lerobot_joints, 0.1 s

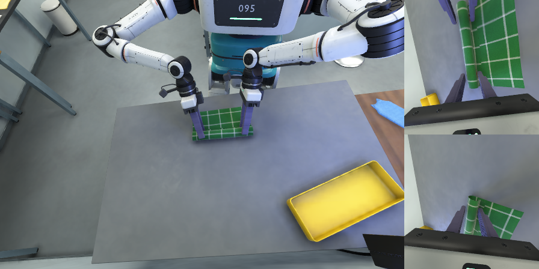R joints 75 53 -90 132 -130 66 -22, 439 -115 30, 46 28 -84, -82 -22 -52, 39. L joints 110 11 -122 131 -123 74 51, 394 48 30, 54 0 -84, -82 -23 -52, 39. Torso joints 347. Base. Camera 751 37 694, -41 -20 -89, -22 97 -11
{"right_j1.pos": 75.0, "right_j2.pos": 53.2, "right_j3.pos": -90.0, "right_j4.pos": 131.9, "right_j5.pos": -130.5, "right_j6.pos": 66.1, "right_j7.pos": -22.4, "right_grip.pos": 31, "left_j1.pos": 109.8, "left_j2.pos": 10.8, "left_j3.pos": -122.1, "left_j4.pos": 130.6, "left_j5.pos": -123.1, "left_j6.pos": 73.5, "left_j7.pos": 51.5, "left_grip.pos": 30, "t1.pos": 346.9, "forward.pos": 0.0, "left.pos": 0.0, "turn_left.pos": 0.0}

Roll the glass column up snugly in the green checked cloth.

{"right_j1.pos": 77.7, "right_j2.pos": 51.3, "right_j3.pos": -89.0, "right_j4.pos": 128.7, "right_j5.pos": -121.6, "right_j6.pos": 68.6, "right_j7.pos": -25.6, "right_grip.pos": 34, "left_j1.pos": 110.8, "left_j2.pos": 14.3, "left_j3.pos": -120.4, "left_j4.pos": 129.4, "left_j5.pos": -117.6, "left_j6.pos": 69.7, "left_j7.pos": 45.6, "left_grip.pos": 34, "t1.pos": 347.0, "forward.pos": -0.1, "left.pos": 0.0, "turn_left.pos": 0.0}
